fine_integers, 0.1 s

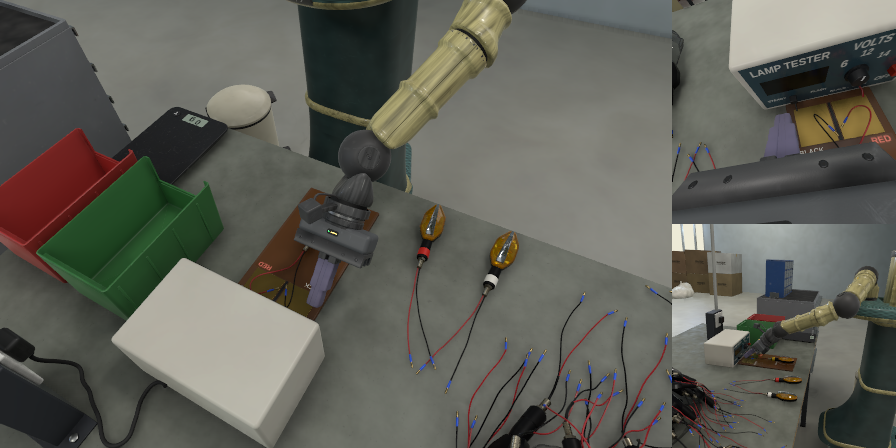R 597 290 60, 74 1 -67, 1 -100 -1, 0. Camera 855 501 663, -52 -33 -79, -49 87 -5
59743,28981,5950,-28624,-25,-12715,0

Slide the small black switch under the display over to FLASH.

61037,29059,4896,-28621,-23,-12715,0
